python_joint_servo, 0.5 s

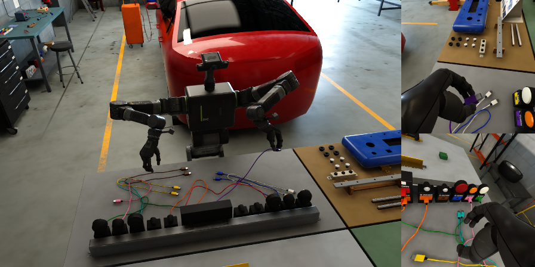R joints 131 74 -117 122 -112 85 -91, 440 -369 218, 9 10 -99, 77 -64 0, 44, tips 16 17 124, 24 77 125, 6 76 125, -10 40 66, -21 39 60. L joints 135 31 -124 101 -79 102 7, 478 248 265, 47 5 -88, 49 -84 22, 12, tips 15 -33 124, 24 -60 125, 7 -61 125, -10 -42 56, -22 -42 51. Torso joints 302. Base. Camera 1665 -303 1191, -83 12 -55, 16 99 -3
right.servo_j([2.288, 1.291, -2.037, 2.125, -1.959, 1.481, -1.597])
right.gripper.move(0.044)
right.move_thumb(0.016, 0.017, 0.124)
right.move_index(0.024, 0.077, 0.125)
right.move_middle(0.006, 0.076, 0.125)
right.move_ring(-0.010, 0.040, 0.066)
right.move_little(-0.021, 0.039, 0.060)
left.servo_j([2.348, 0.541, -2.156, 1.755, -1.372, 1.778, 0.114])
left.gripper.move(0.012)
left.move_thumb(0.015, -0.033, 0.124)
left.move_index(0.024, -0.060, 0.125)
left.move_middle(0.007, -0.061, 0.125)
left.move_ring(-0.010, -0.042, 0.056)
left.move_little(-0.022, -0.042, 0.051)
torso.move(0.302)
base.move(0.000, 0.000, 0.000)

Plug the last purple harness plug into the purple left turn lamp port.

right.servo_j([2.290, 1.292, -2.035, 2.124, -1.957, 1.482, -1.598])
right.gripper.move(0.045)
right.move_thumb(0.015, 0.017, 0.124)
right.move_index(0.024, 0.076, 0.125)
right.move_middle(0.006, 0.077, 0.125)
right.move_ring(-0.010, 0.041, 0.066)
right.move_little(-0.021, 0.039, 0.059)
left.servo_j([2.032, 0.442, -2.215, 1.483, -1.598, 1.599, -0.449])
left.gripper.move(0.001)
left.move_thumb(0.017, -0.058, 0.114)
left.move_index(0.022, -0.047, 0.120)
left.move_middle(0.006, -0.048, 0.119)
left.move_ring(-0.011, -0.042, 0.056)
